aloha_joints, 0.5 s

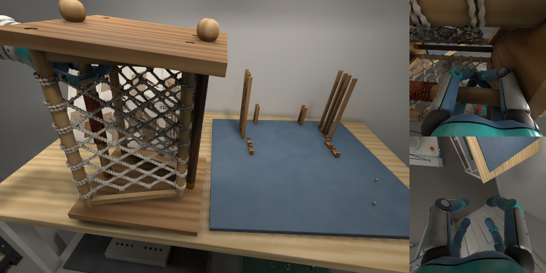R joints 89 82 -64 139 93 -84 119, 360 -250 401, 34 3 -94, 72 -65 25, 45, tips 0 -29 123, 29 0 123, 0 29 123, -29 0 123. L joints -32 63 18 114 -36 55 -41, 316 384 295, 49 -85 -21, 70 24 68, 3, tips 0 9 116, 6 0 117, 0 -8 117, -4 0 117. Torso joints 567. Base. Head 37 34. Camera 147 54 379, 66 50 -56, 60 -80 0
[-0.554, 1.107, 0.317, 1.989, -0.628, 0.965, -0.710, 0.02, 0.000, 0.009, 0.116, 0.006, 0.000, 0.117, 0.000, -0.008, 0.117, -0.004, 0.000, 0.117, 1.557, 1.428, -1.121, 2.430, 1.629, -1.462, 2.076, 0.36, 0.000, -0.029, 0.123, 0.029, 0.000, 0.123, 0.000, 0.029, 0.123, -0.029, 0.000, 0.123, 0.567, 0.000, 0.000, 0.000, 0.646, 0.594]

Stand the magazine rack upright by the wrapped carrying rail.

[-0.560, 1.113, 0.323, 1.998, -0.633, 0.958, -0.709, 0.00, 0.000, -0.003, 0.107, -0.015, 0.000, 0.098, 0.000, 0.015, 0.097, 0.019, 0.000, 0.096, 1.556, 1.432, -1.121, 2.432, 1.629, -1.461, 2.075, 0.36, 0.000, -0.029, 0.123, 0.030, 0.000, 0.123, 0.000, 0.029, 0.123, -0.030, 0.000, 0.123, 0.567, 0.000, 0.000, 0.000, 0.646, 0.594]
